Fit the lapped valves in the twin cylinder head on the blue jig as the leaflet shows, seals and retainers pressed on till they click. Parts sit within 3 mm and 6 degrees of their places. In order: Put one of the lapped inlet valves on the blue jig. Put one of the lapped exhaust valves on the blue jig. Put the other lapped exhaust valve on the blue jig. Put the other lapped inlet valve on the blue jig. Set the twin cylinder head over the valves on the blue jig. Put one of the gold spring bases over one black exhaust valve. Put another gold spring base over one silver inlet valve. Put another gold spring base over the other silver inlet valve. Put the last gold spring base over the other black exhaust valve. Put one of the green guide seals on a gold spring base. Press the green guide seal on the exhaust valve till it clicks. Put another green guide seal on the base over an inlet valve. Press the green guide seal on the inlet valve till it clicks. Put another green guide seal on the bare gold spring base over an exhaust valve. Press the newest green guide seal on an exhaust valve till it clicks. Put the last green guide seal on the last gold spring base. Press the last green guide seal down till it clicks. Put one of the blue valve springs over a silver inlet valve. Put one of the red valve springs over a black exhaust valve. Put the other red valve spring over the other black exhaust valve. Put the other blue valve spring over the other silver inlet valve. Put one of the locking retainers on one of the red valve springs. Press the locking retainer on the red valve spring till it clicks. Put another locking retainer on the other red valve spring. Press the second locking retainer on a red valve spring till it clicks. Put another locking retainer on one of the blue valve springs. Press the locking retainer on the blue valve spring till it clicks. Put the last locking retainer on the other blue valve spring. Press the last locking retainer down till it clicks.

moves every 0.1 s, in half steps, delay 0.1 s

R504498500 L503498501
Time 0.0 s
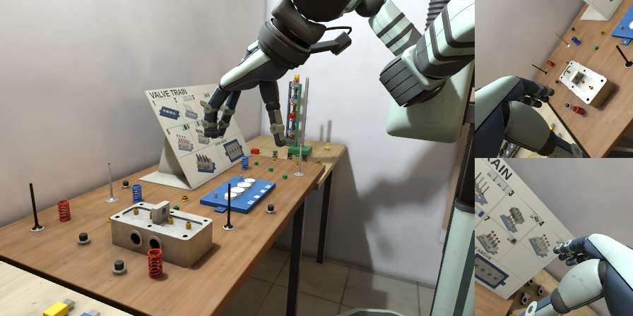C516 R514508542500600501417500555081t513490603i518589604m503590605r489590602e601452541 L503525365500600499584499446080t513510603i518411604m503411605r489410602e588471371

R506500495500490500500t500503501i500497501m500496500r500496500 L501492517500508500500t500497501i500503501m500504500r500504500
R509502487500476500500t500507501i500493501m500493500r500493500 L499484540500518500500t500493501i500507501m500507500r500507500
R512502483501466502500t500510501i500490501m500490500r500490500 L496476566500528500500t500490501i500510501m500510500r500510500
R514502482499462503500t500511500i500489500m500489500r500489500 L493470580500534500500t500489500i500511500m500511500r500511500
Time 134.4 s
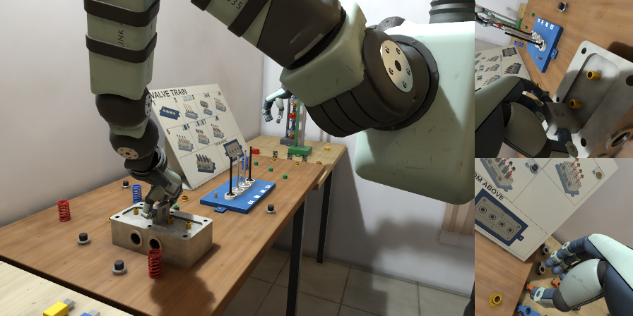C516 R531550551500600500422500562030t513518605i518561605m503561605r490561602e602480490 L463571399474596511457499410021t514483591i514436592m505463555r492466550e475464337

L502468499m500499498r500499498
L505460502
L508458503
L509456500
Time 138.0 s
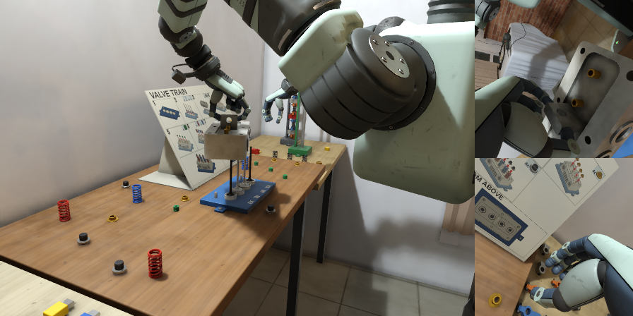C516 R531550551500600500422500562030t513518605i518561605m503561605r490561602e602480490 L495534453501596529401496515021t516484593i514437592m505462553r492464547e488456381

L535486556501536502500
L531494547501534502500
L523502535503530501500
L512498516503518501500
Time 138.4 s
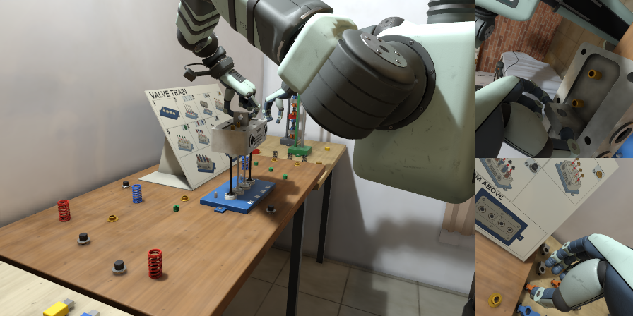C516 R531550551500600500422500562030t513518605i518561605m503561605r490561602e602480490 L503535466507596527409495541021t516484593i514437592m505462553r492464547e490466395

hold
hold
L500486491
L501490493
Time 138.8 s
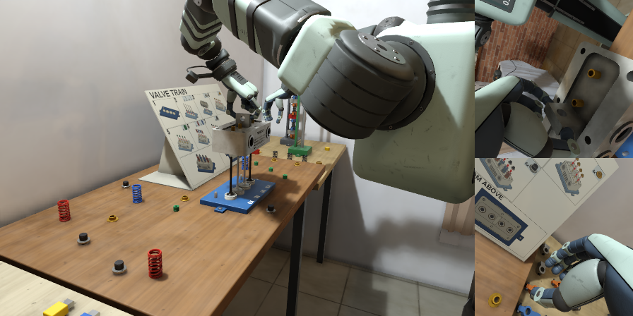C516 R531550551500600500422500562030t513518605i518561605m503561605r490561602e602480490 L504536467508596528411495545021t516484593i514437592m505462553r492464547e491470399

L500498491500500500500
L497506488
L496510486499500498500
L499510487
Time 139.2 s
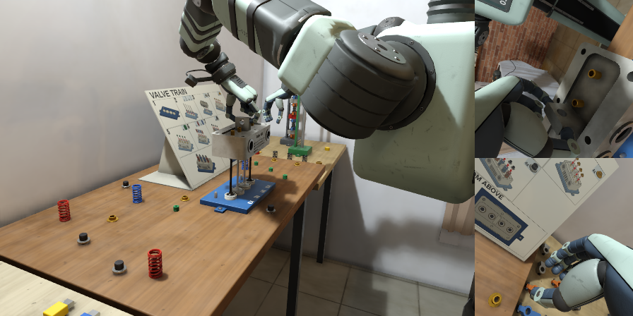C516 R531550551500600500422500562030t513518605i518561605m503561605r490561602e602480490 L503538467509596528411495545021t516484593i514437592m505462553r492464547e491470399

L500512491
L502516495
L502526495
L502536495
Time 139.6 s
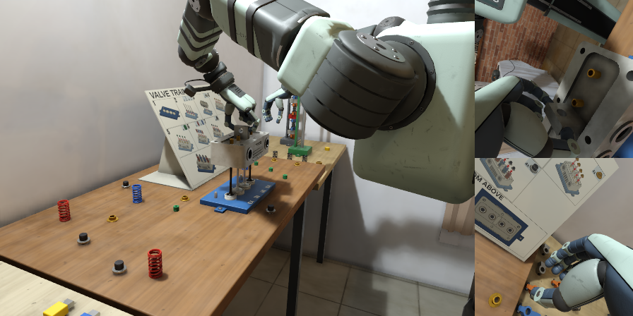C516 R531550551500600500422500562030t513518605i518561605m503561605r490561602e602480490 L503545466509596527411496545021t516484593i514437592m505462553r492464547e491473401

L502544495
L501546493
L501544493
L501538493
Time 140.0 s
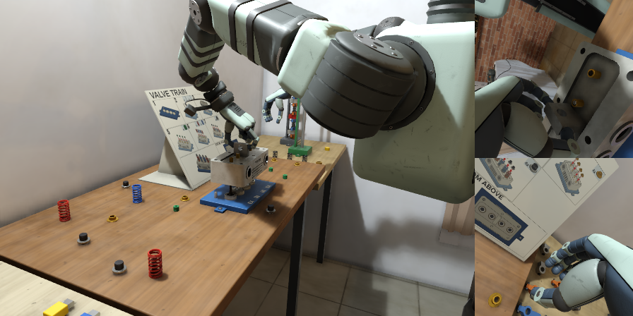C516 R531550551500600500422500562030t513518605i518561605m503561605r490561602e602480490 L503556466509596527411496545021t516484593i514437592m505462553r492464547e491477404

L501518493
hold
hold
hold
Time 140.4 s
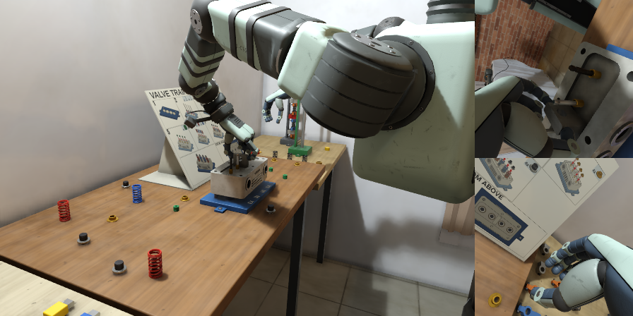C516 R531550551500600500422500562030t513518605i518561605m503561605r490561602e602480490 L503562466509596527411495545021t516484593i514437592m505462553r492464547e491481405

hold
hold
L500488491
L499486489
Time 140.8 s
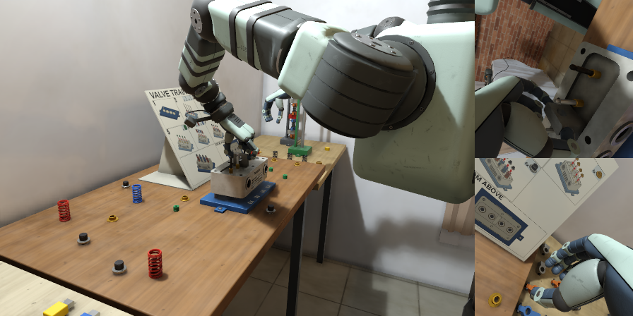C516 R531550551500600500422500562030t513518605i518561605m503561605r490561602e602480490 L503562466509596527411495545021t516484593i514437592m505462553r492464547e491481405

L499486489
hold
hold
hold
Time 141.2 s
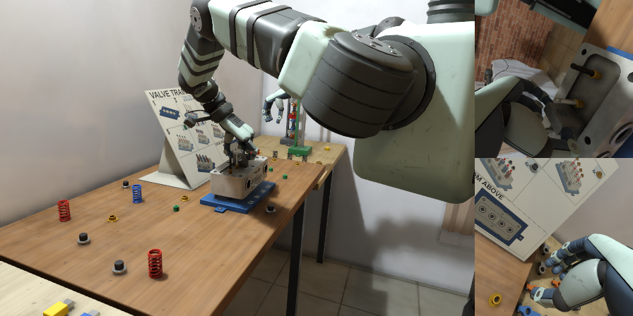C516 R531550551500600500422500562030t513518605i518561605m503561605r490561602e602480490 L503561466509596528411495545021t516484593i514437592m505462553r492464547e491480405

L505490496500502500500
L505492497
L505496496
L502500495
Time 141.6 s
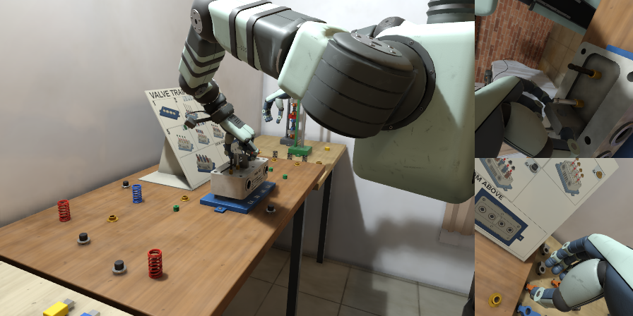C516 R531550551500600500422500562030t513518605i518561605m503561605r490561602e602480490 L503562466509596527411496546021t516484593i514437592m505462553r492464547e491481406

L501504493
L498506492
L501506493
L502506495
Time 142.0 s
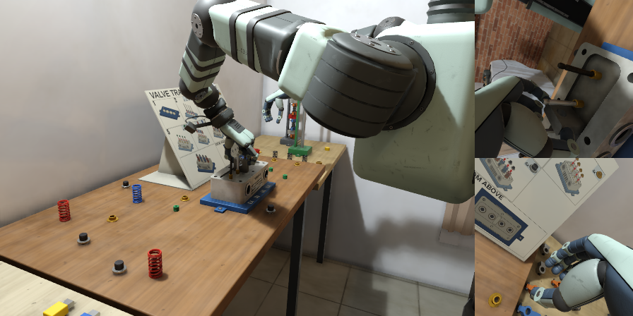C516 R531550551500600500422500562030t513518605i518561605m503561605r490561602e602480490 L503566466509596528411495546021t516484593i514437592m505462553r492464547e491483406

L503500492
hold
L500496491
hold
L501506493t501477491i504522489
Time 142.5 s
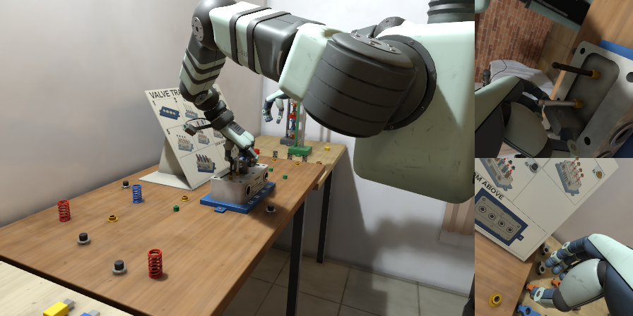C516 R531550551500600500422500562030t513518605i518561605m503561605r490561602e602480490 L503567467509596528411495546021t515484593i513438592m505462553r492464547e491484407

Lt500492498i501508498
Lt500501500i500500501
L501504493i500499500
Lt500501500i500499500
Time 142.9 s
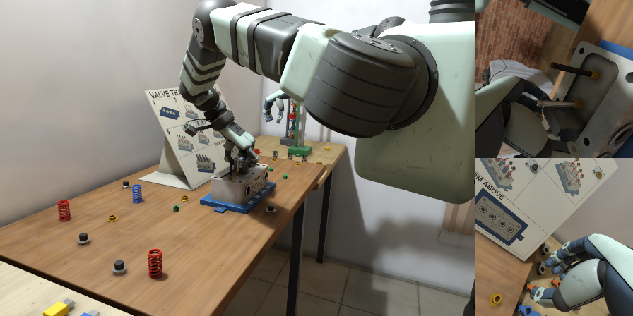C516 R531550551500600500422500562030t513518605i518561605m503561605r490561602e602480490 L503567466509596528411495546024t515486593i513437593m505462553r492464547e491484407

Li500499500
Lt500502500i500497500
Lt499506499i499493499m500501503r500501502
Lt498509501i499491502m500501506r500502505
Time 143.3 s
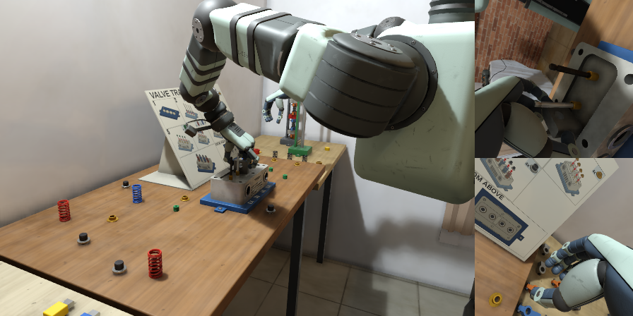C516 R531550551500600500422500562030t513518605i518561605m503561605r490561602e602480490 L503567466509596527411495546026t515488593i513435593m505462553r492464547e491485407

Lt498507501i500494502m500502506r500502506
L500494496t499502501m500500505r500501505
L500472496m500500504r500500504
L501448497m500499503
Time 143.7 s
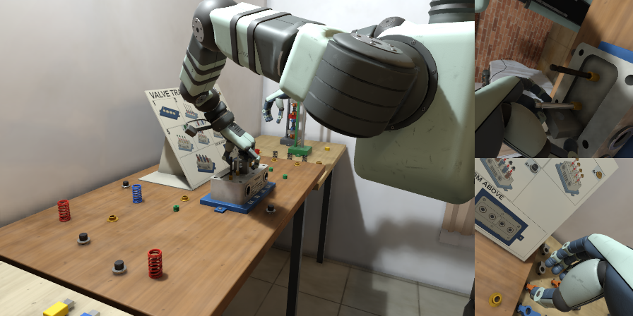C516 R531550551500600500422500562030t513518605i518561605m503561605r490561602e602480490 L503567466509596527411496546036t513495593i513427594m505464559r492466553e491484407

L501432497r500500502
L500432496501496502500m500500501
L495448494496484502500m500500501
L488468493492472502500
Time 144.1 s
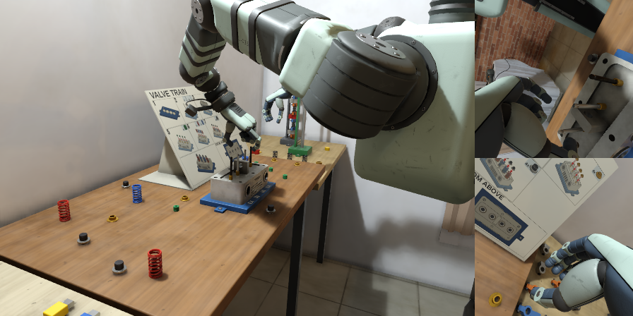C516 R531549551500600500422500562030t513518605i518561605m503561605r490561602e602480490 L503553466508596528410495544035t513494593i513427594m505464562r492466555e491477404

L481482491492466502500
L475488490492464502500e482486475
L474492488492466502500
L472492487492466502500
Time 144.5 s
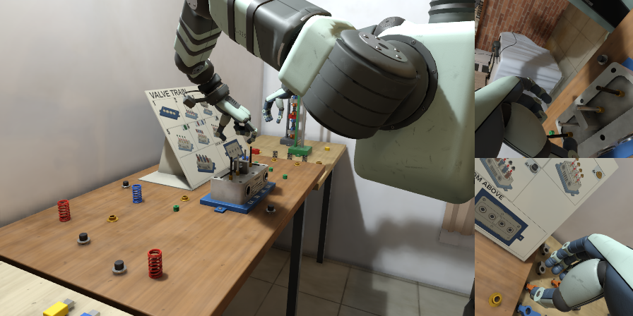C516 R531550551500600500422500562030t513518605i518561605m503561605r490561602e602480490 L498550464501598522402496520035t513494593i513427594m505463562r492466555e489472399

L469496486491464500500
L467496487491464500500
L465498487491466500500
L465498487492466497500
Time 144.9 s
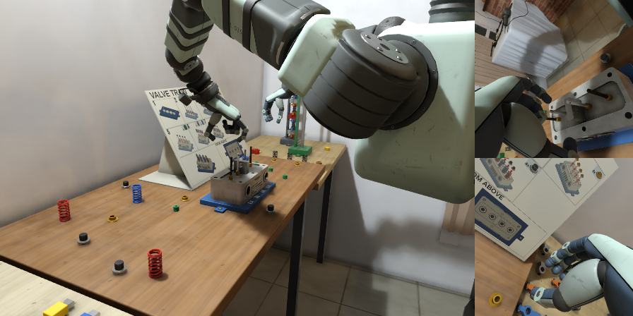C516 R531550551500600500422500562030t513518605i518561605m503561605r490561602e602480490 L491549462495599515400496495035t513494593i513427594m505463562r492466555e486470394

L467500487492468497500
L470500488493470499500
L482500491496482500500
L494498496
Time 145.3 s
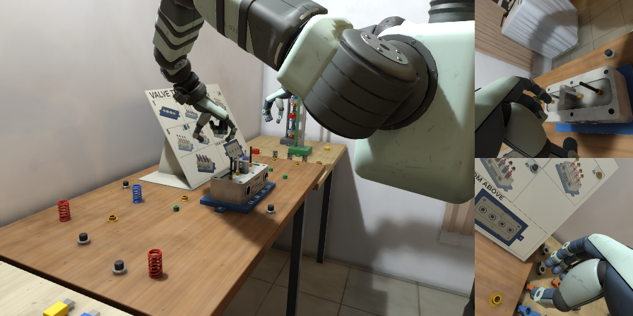C516 R531549551500600500422500562030t513518605i518561605m503561605r490561602e602480490 L484550460494599508404497473035t513494593i513427594m505463562r492466555e483469390

hold
hold
hold
hold
L501500497
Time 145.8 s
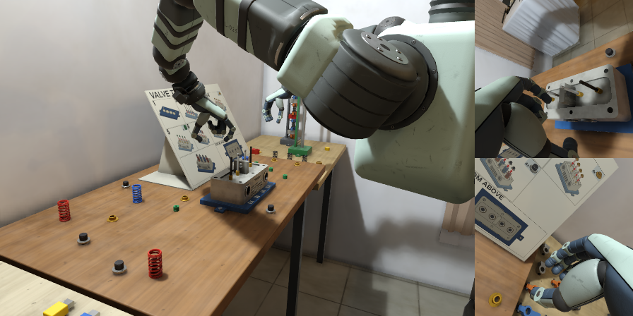C516 R531549551500600500422500562030t513518605i518561605m503561605r490561602e602480490 L484550460494599508404497472035t513494593i513427594m505463562r492466555e483469390

hold
hold
L501500497
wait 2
Lt499500501i499500501
Lt500503505i499496506
Lt501508509i499490509
Lt501514509i500486508
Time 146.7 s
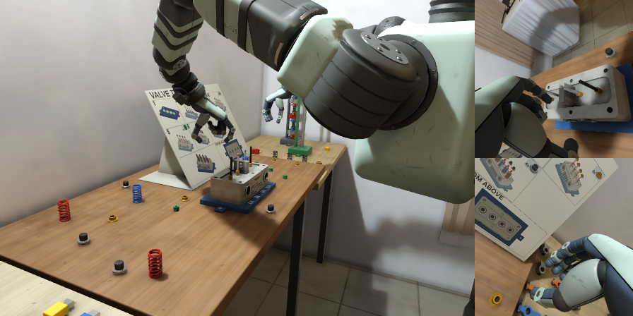C516 R531549551500600500422500562030t513518605i518561605m503561605r490561602e602480490 L484550460494599508404497472038t513495596i512425598m505463562r492466555e483470390

Lt502513506i501489504
Lt499509502
Li501499500
hold
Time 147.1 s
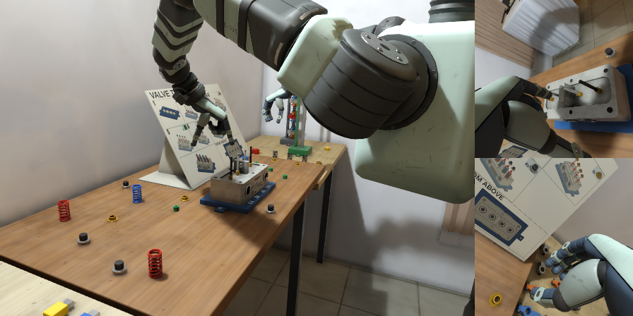C516 R531549551500600500422500562030t513518605i518561605m503561605r490561602e602480490 L484550460494599508404497472059t514509604i513411604m505463562r492466555e483470390

hold
L488514497498486496500t500493501i500503501
L475530494496474495500t500489501i500506501
L467540491494468496500t500487501i500509501
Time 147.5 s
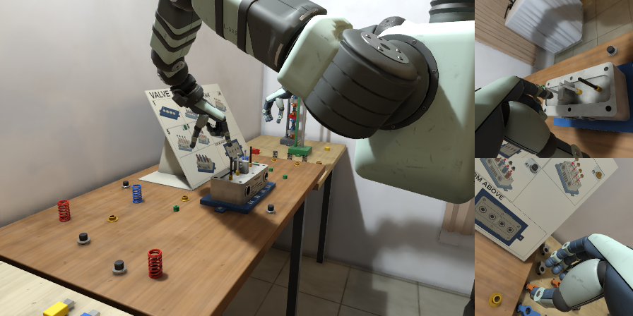C516 R531549551500600500422500562030t513518605i518561605m503561605r490561602e602480490 L483552460495600507406498466055t513507604i513414605m505463562r492466555e482470389

L465542492491466495500t500488500i500510500
L465542492493464494500t500488500i500507499
L466542494493464494500t500488500
L467542491495464494500t500488500i500504499
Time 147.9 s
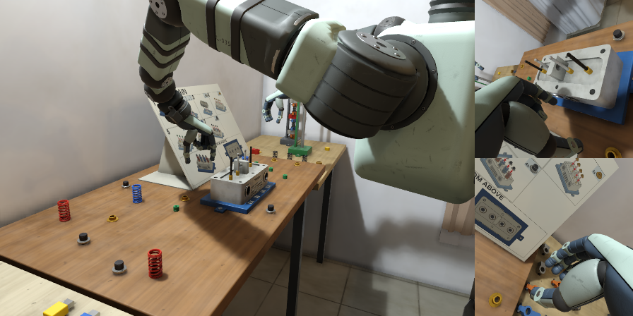C516 R531550551500600500422500562030t513518605i518561605m503561605r490561602e602480490 L475561458498600500418499443034t513492604i513427606m505463562r492466555e477476388

L470542492495464494500t500496500i500506500
L470544492495464494500t500498500i500509500
L472544493495464494500t500498500i500510500
L477542493497466493500i500504500
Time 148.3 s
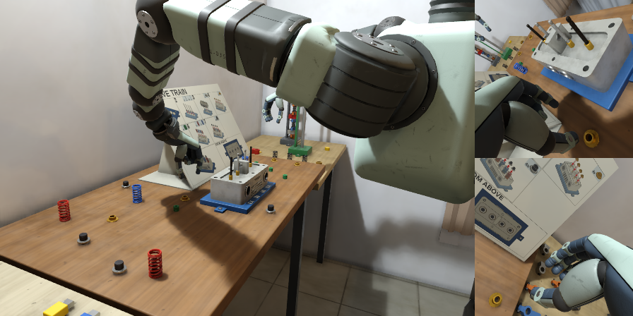C516 R531549551500600500422500562030t513518605i518561605m503561605r490561602e602480490 L468571457504600496436500424023t513485605i513434606m505463562r492466555e473483386

L486538493497472493500i500504500
L494524496498482496500t500491498i500510498m500500499r500500499
L499506498t499500500i500502500m500500501r500500501
Lt499500500m500500501r500500501
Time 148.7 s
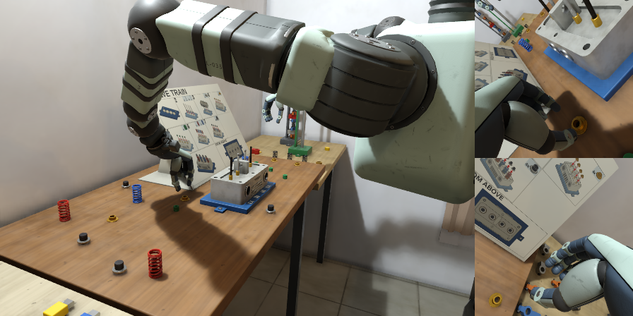C516 R531549551500600500422500562030t513518605i518561605m503561605r490561602e602480490 L465578456509600495450500413014t513479604i513442605m505463562r492466555e471488385

Lt500503501m500500501
L501502497
L503516496500502500500r500500499
L503532496
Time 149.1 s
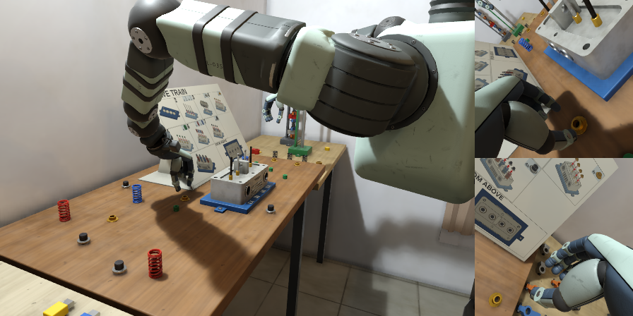C516 R531549551500600500422500562030t513518605i518561605m503561605r490561602e602480490 L466578456508600495450500413017t513482605i513440606m505464563r492466556e471488385

L503536496
L504528498
L504514498
hold
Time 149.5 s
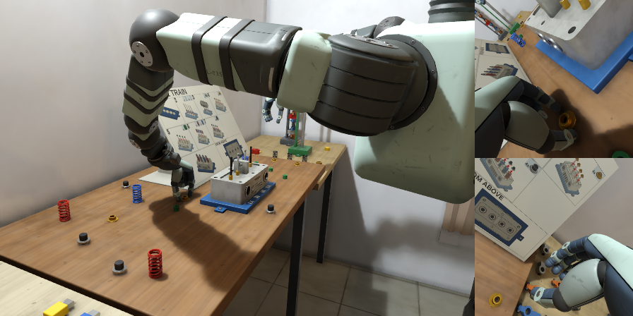C516 R531549551500600500422500562030t513518605i518561605m503561605r490561602e602480490 L466585456508600495449500414018t513482605i513439606m505464563r492466555e470493386

hold
Lt500497500i499502500
Lt500494500i499506500
hold
Lt500494500i500507500
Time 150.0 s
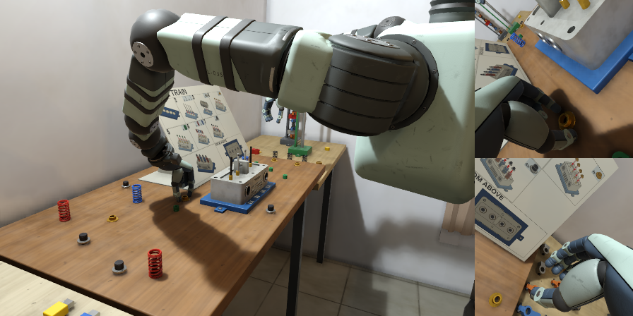C516 R531549551500600500422500562030t513518605i518561605m503561605r490561602e602480490 L466585456508600495449500414015t512480605i512442606m505464563r492466555e470493386

Lt500494500i501506500
Lt500498499i501504499
L499502494500500500500t500493498i501509497m500500498r500500499
Lt500493498i501509498m500500497r500500497
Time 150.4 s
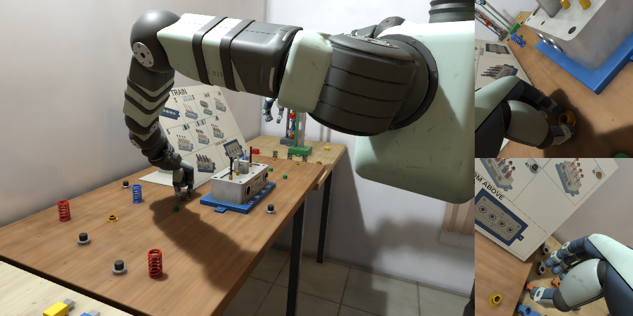C516 R531550551500600500422500562030t513518605i518561605m503561605r490561602e602480490 L466585456508600496449500414007t513475605i513447606m505464563r492466555e470493386

hold
Lm500500497
Lt501495499m500500497r500500498
L501502497
